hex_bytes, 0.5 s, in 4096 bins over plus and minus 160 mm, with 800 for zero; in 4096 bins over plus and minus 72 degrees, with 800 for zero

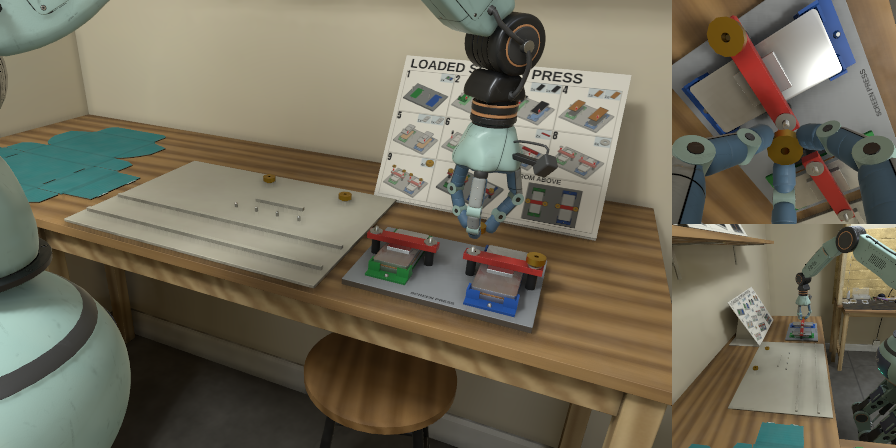R 214 329 712, 1 100 1, -100 1 -10, 21, tips 0 -17 146, 16 10 146, -17 10 146. Base. Camera 424, 1 42 91, 100 -3 0

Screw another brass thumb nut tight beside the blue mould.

8028108BE800800800F4D800800800800800800800800800800800800
